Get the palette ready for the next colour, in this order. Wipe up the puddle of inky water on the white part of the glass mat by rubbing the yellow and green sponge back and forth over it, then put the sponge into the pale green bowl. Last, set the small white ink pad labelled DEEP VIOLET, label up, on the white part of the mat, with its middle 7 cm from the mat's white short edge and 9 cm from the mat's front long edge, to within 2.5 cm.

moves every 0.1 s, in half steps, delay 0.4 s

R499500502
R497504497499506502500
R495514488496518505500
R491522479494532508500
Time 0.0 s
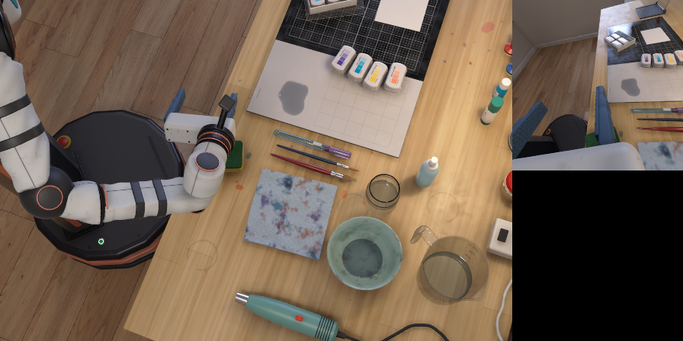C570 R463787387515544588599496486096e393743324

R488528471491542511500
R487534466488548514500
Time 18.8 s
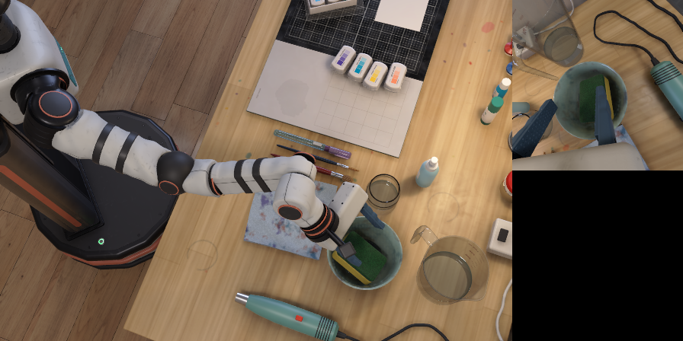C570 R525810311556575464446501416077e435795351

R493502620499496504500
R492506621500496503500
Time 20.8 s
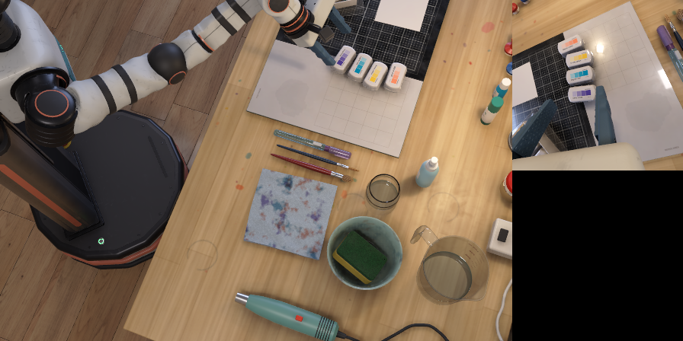C570 R515816422555580475459500409077e427795411

hold
hold
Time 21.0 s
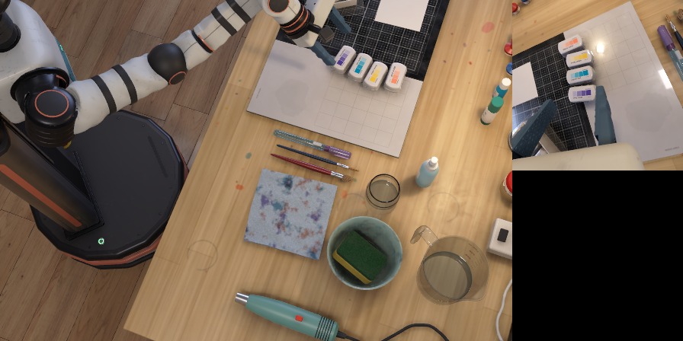C570 R515816422555580475459500409077e427795411

hold
hold
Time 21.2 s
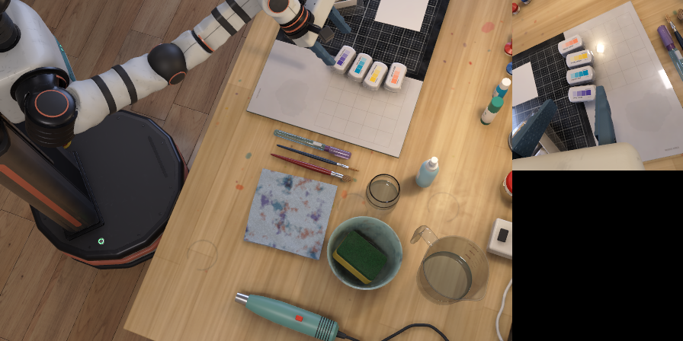C570 R515816422555580475459500409077e427795411

hold
hold
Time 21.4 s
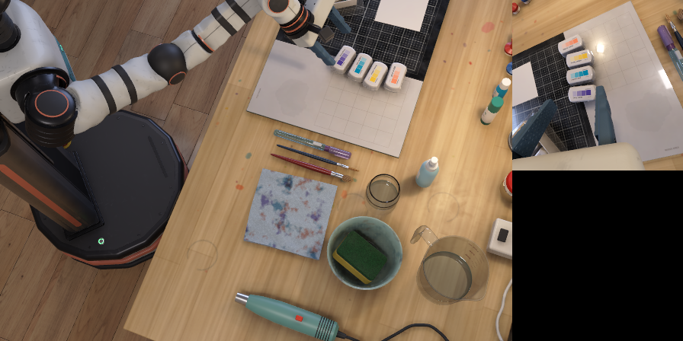C570 R515816422555580475459500409077e427795411

hold
hold
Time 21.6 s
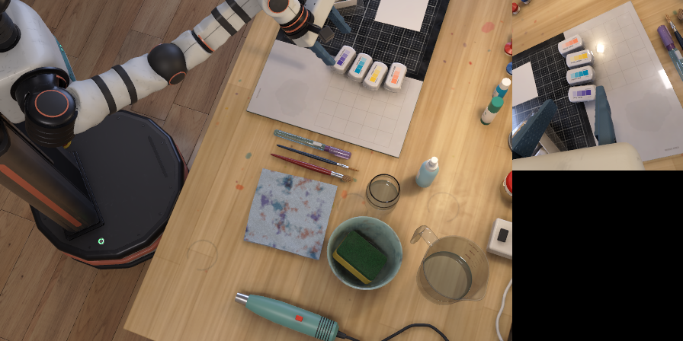C570 R515816422555580475459500409077e427795411

hold
hold
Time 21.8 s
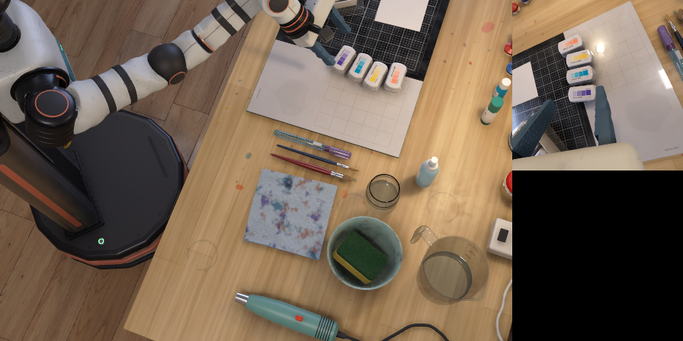C570 R515816422555580475459500409077e427795411

hold
hold
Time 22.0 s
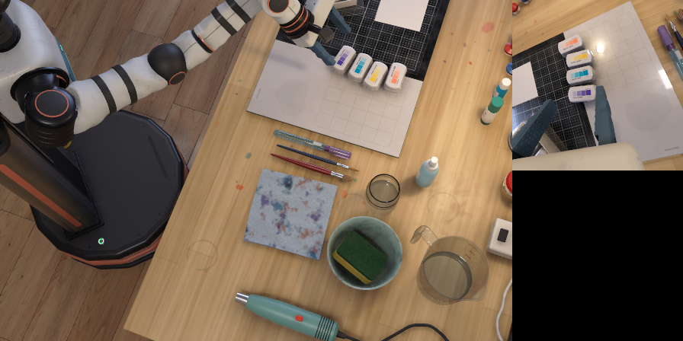C570 R515816422555580475459500409077e427795411

hold
hold
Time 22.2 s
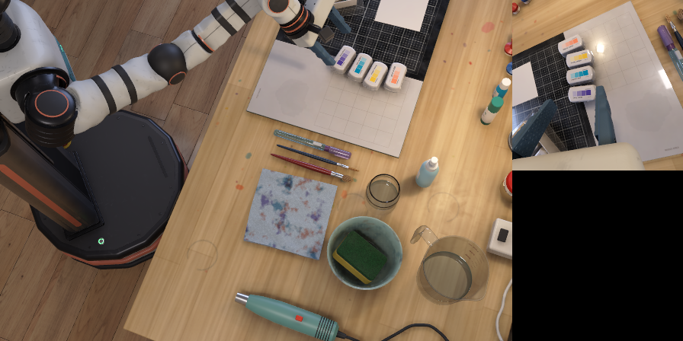C570 R515816422555580475459500409077e427795411

hold
hold
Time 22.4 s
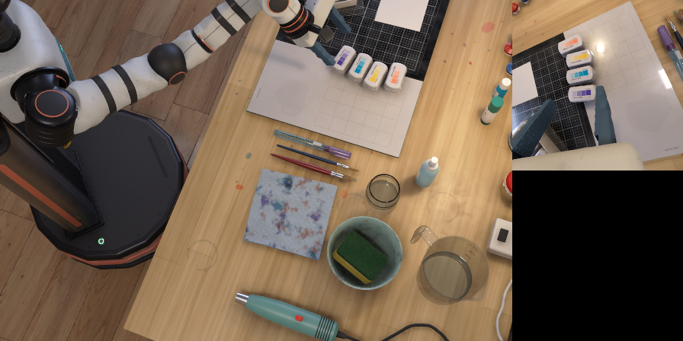C570 R515816422555580475459500409077e427795411

hold
hold
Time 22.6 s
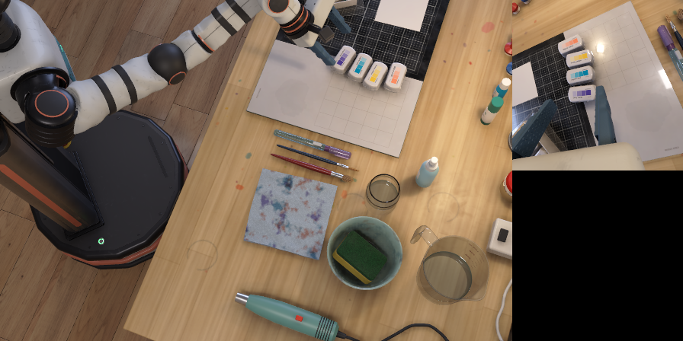C570 R515816422555580475459500409077e427795411

hold
hold
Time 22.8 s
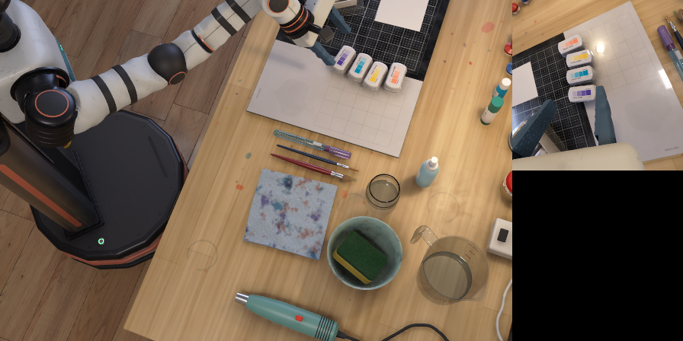C570 R515816422555580475459500409077e427795411

hold
hold
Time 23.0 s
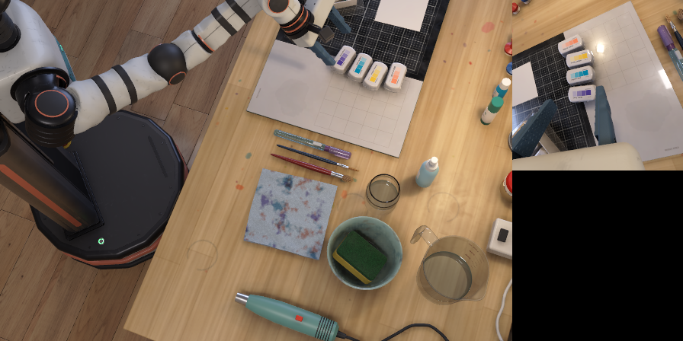C570 R515816422555580475459500409077e427795411

hold
hold
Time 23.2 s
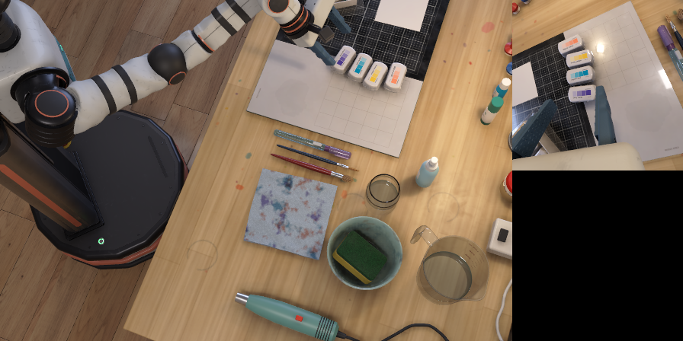C570 R515816422555580475459500409077e427795411

hold
hold
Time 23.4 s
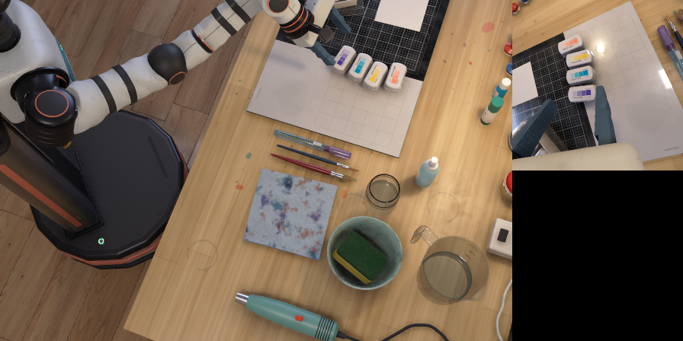C570 R515816422555580475459500409077e427795411

hold
hold
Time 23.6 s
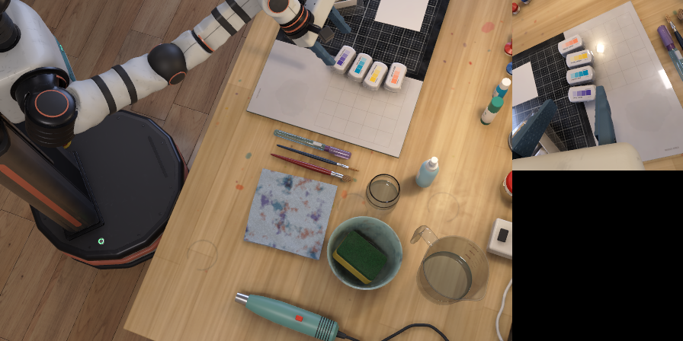C570 R515816422555580475459500409077e427795411

hold
hold
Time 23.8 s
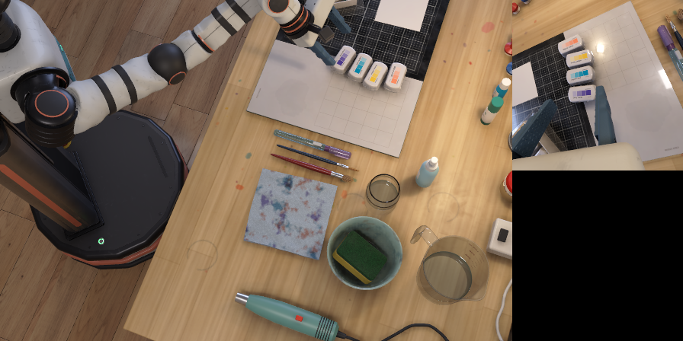C570 R515816422555580475459500409077e427795411

hold
hold
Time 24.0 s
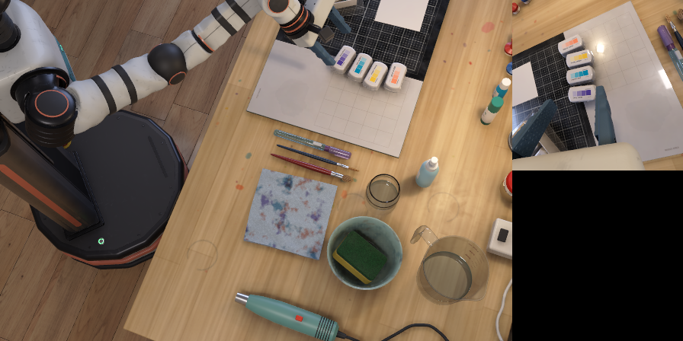C570 R515816422555580475459500409077e427795411

hold
hold
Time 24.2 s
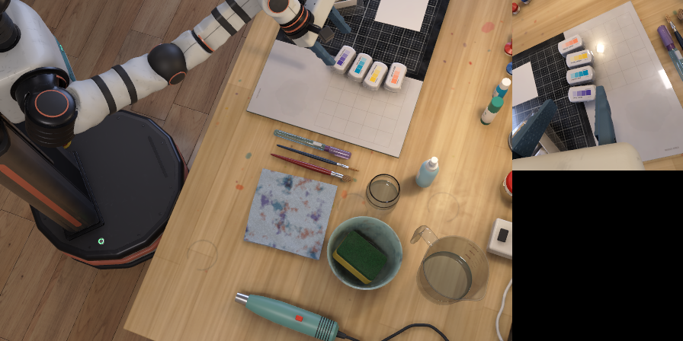C570 R515816422555580475459500409077e427795411

hold
hold
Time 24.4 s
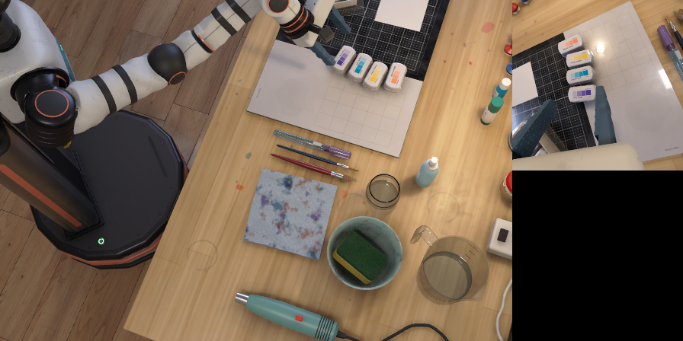C570 R515816422555580475459500409077e427795411

hold
hold
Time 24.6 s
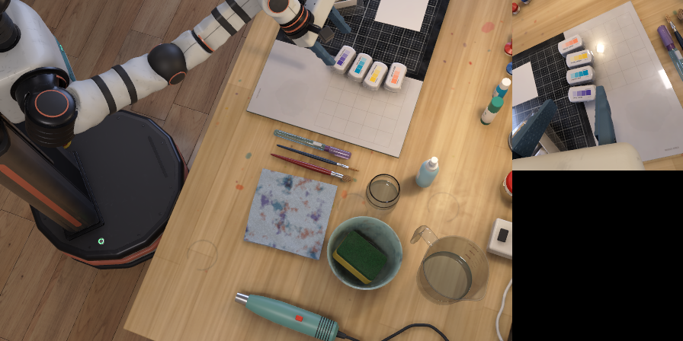C570 R515816422555580475459500409077e427795411

hold
hold
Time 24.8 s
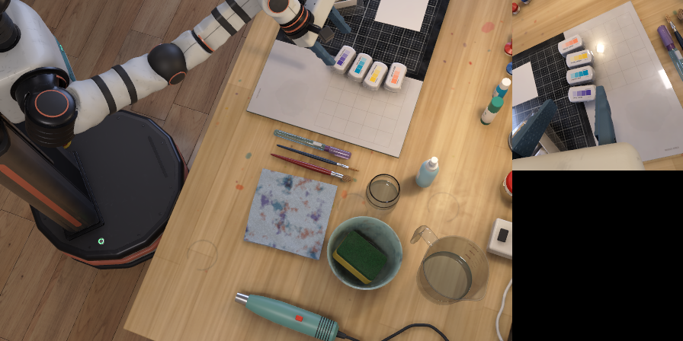C570 R515816422555580475459500409077e427795411

hold
hold
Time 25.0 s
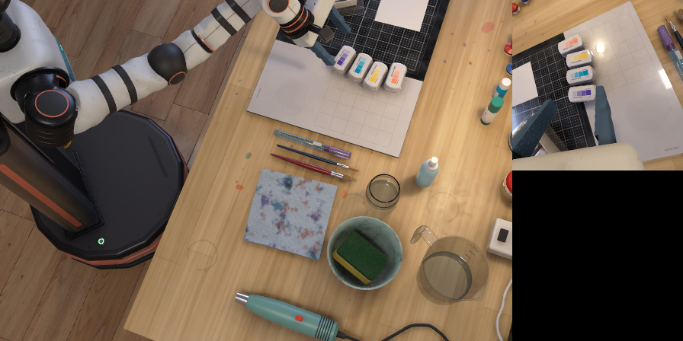C570 R515816422555580475459500409077e427795411

hold
hold
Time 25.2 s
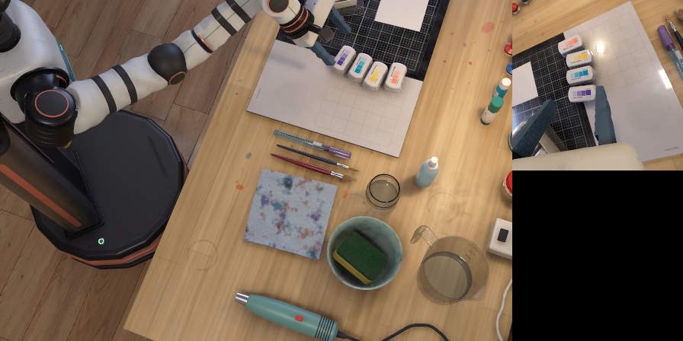C570 R515816422555580475459500409077e427795411

hold
hold
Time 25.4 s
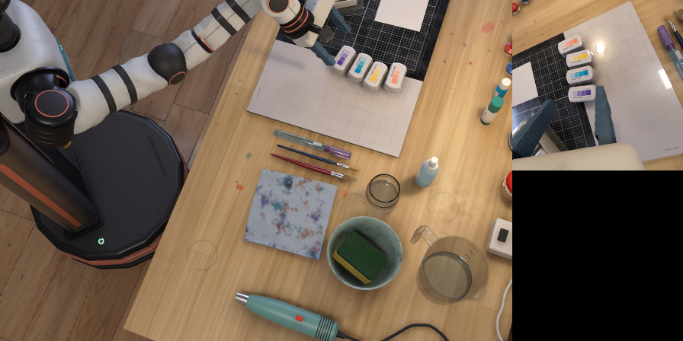C570 R515816422555580475459500409077e427795411

hold
hold
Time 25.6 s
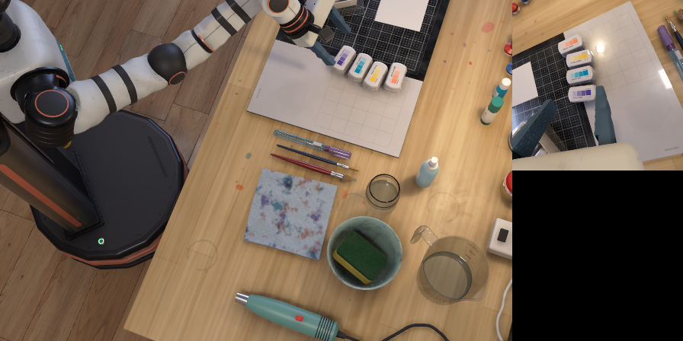C570 R515816422555580475459500409077e427795411

hold
hold
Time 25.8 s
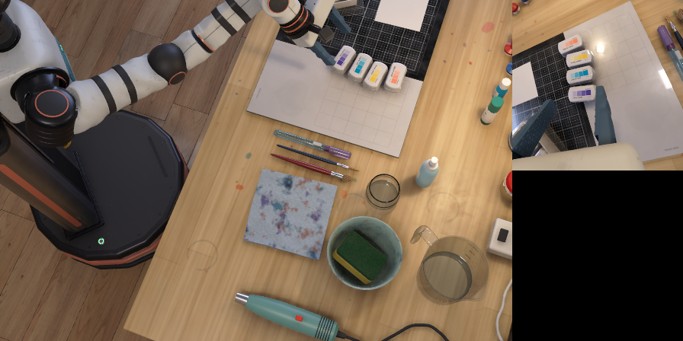C570 R515816422555580475459500409077e427795411

hold
hold
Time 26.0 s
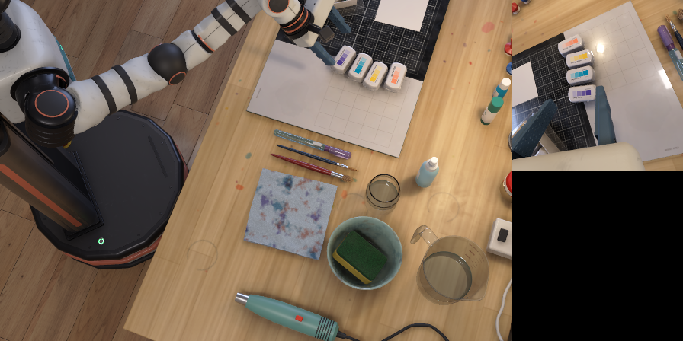C570 R515816422555580475459500409077e427795411

hold
hold
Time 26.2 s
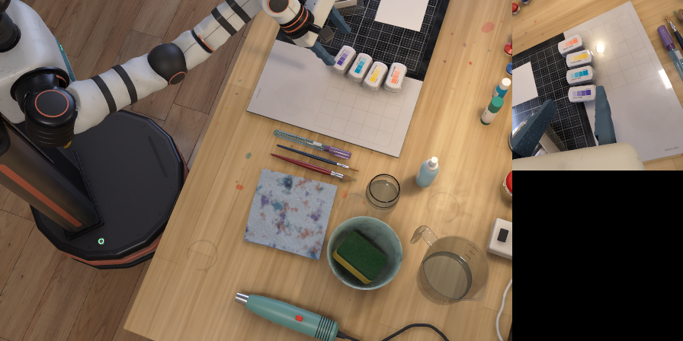C570 R515816422555580475459500409077e427795411

hold
hold
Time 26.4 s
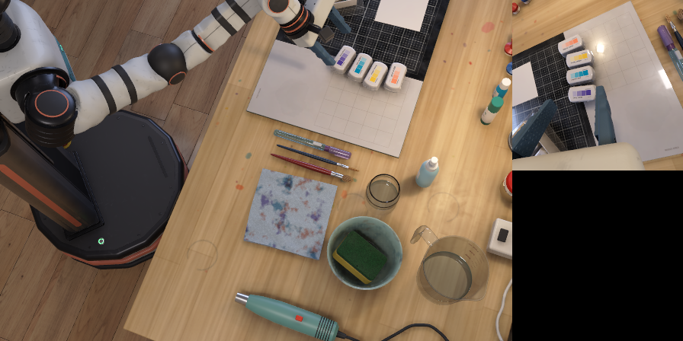C570 R515816422555580475459500409077e427795411

R505516497500498500520
R512534495
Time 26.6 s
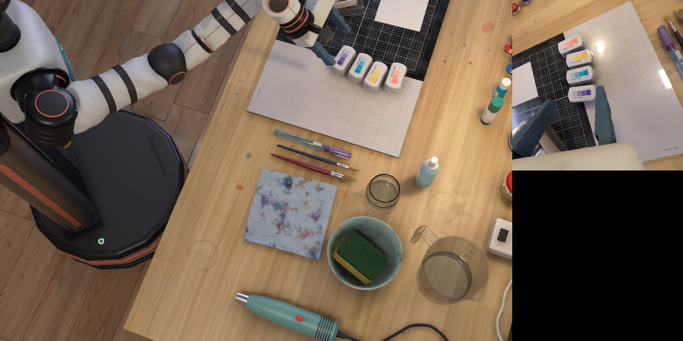C570 R515816422555580475459500409077e427795411

R515548497500498500500
R513552500
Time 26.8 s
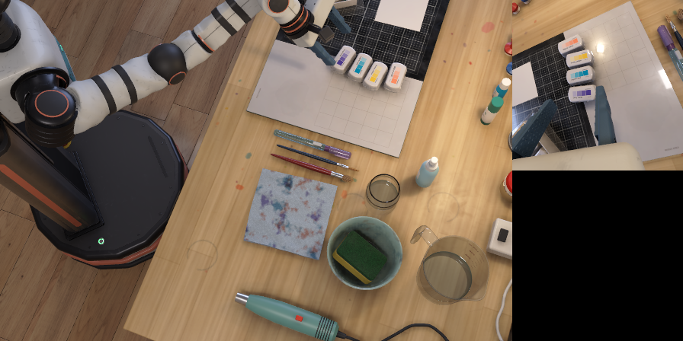C570 R515816422555580475459500409077e427795411

R507544504
R503532505
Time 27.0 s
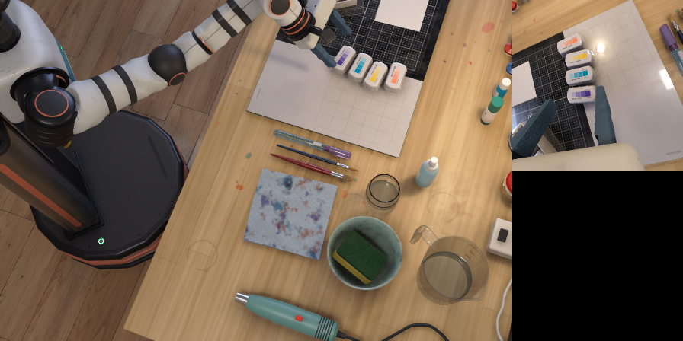C570 R516818421555580476460500408077e427796410

R499514504
hold
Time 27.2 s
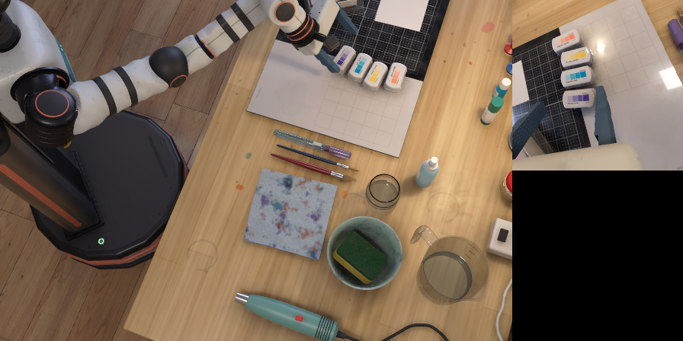C570 R518823421555580476460500408096e428796410

hold
R497500500
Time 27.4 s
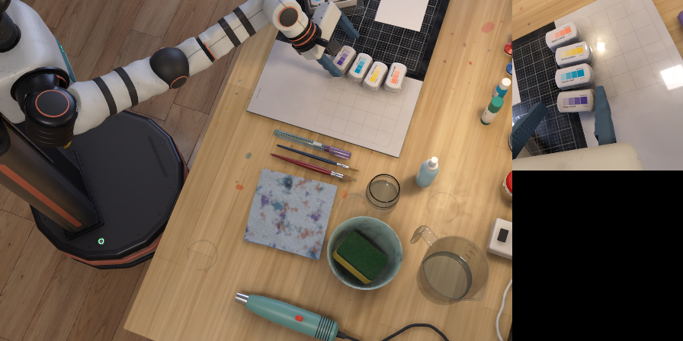C570 R519829421555580476460500408096e428796409

hold
hold
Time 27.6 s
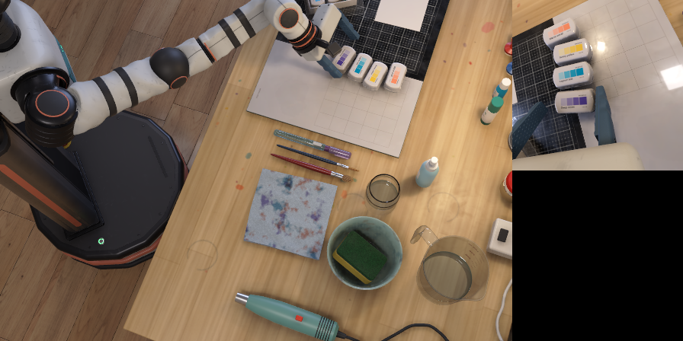C570 R519831421555580476460500408096e428797409

hold
hold
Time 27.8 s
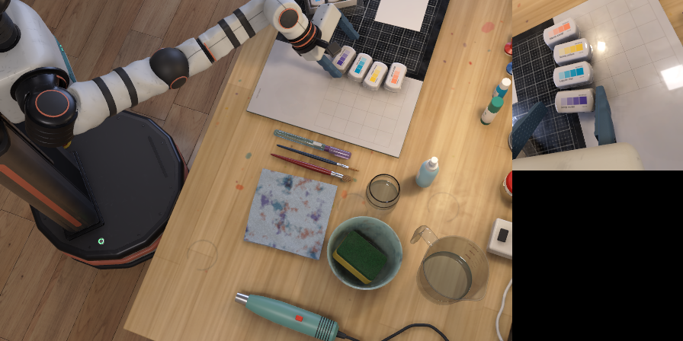C570 R519831421555580476461500408096e428797409

hold
hold
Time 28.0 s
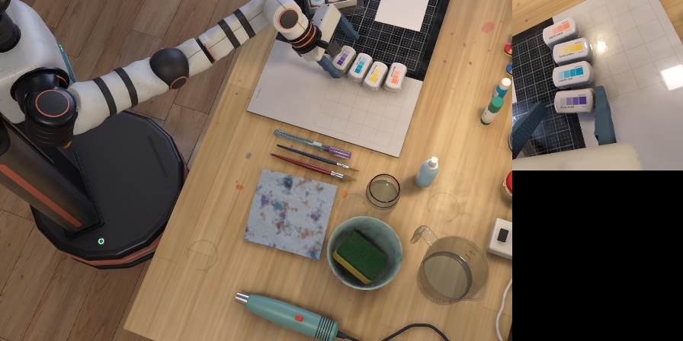C570 R519831421555580476461500408096e428797409

hold
hold
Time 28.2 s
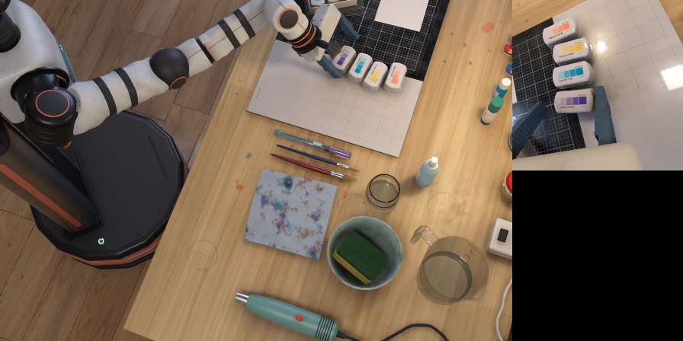C570 R519831421555580476461500408096e428797409

hold
hold
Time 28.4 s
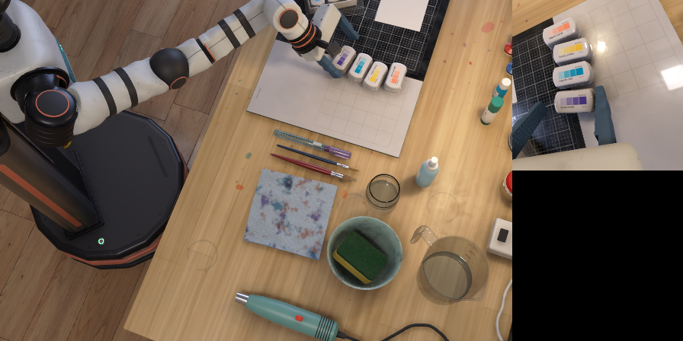C570 R519831421555580476461500408096e428797409

hold
hold
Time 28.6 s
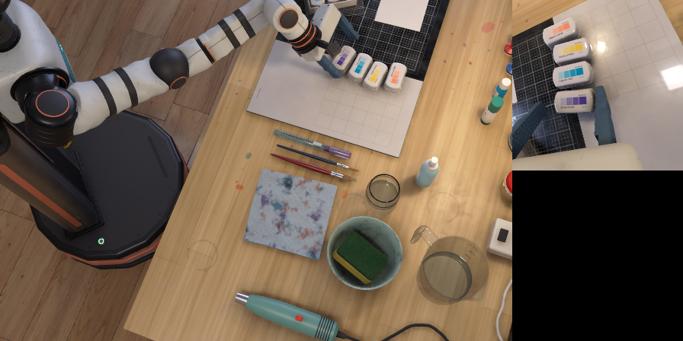C570 R519831421555580476461500408096e428797409

hold
hold
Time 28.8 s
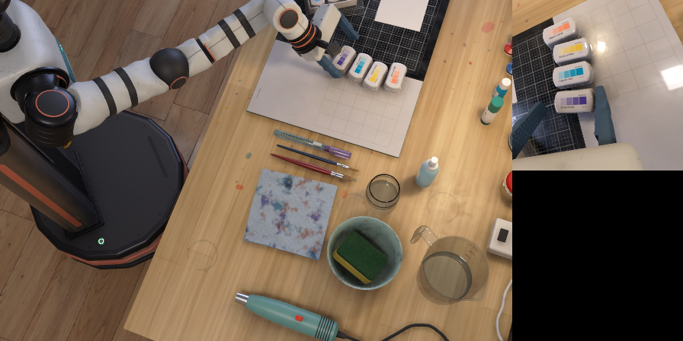C570 R519831421555580476461500408096e428797409

hold
hold
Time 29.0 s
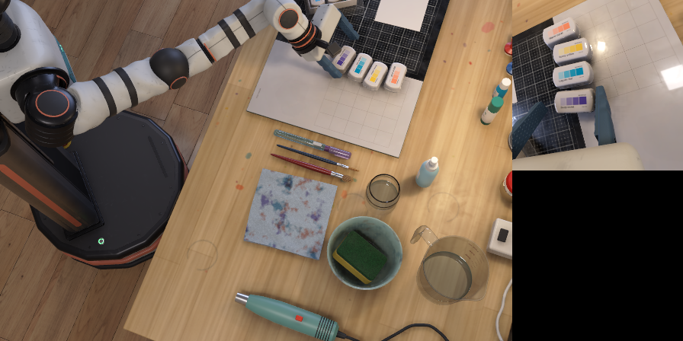C570 R519831421555580476461500408096e428797409

hold
hold
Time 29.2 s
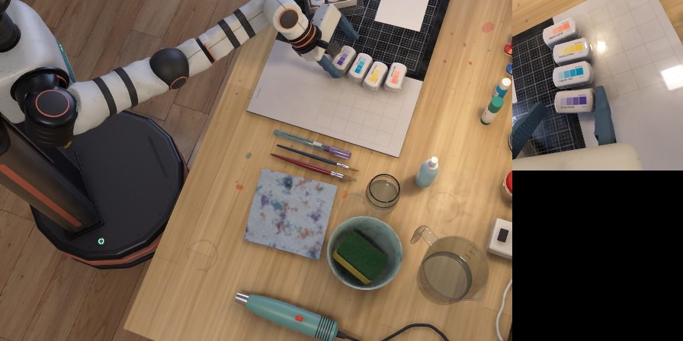C570 R519831421555580476461500408096e428797409

hold
hold
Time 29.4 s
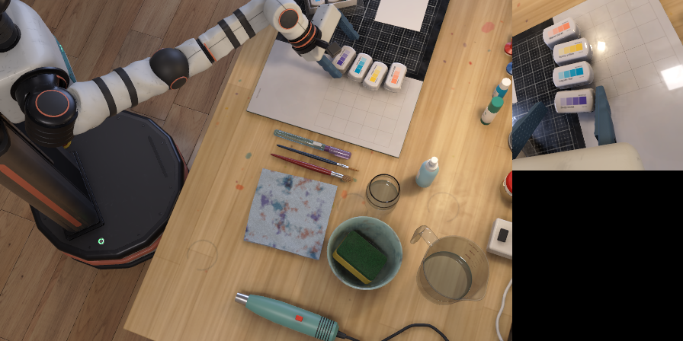C570 R519831421555580476461500408096e428797409

hold
hold
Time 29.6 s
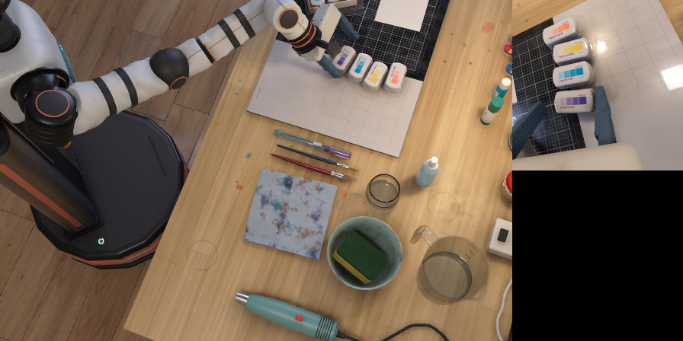C570 R519831421555580476461500408096e428797409

hold
hold
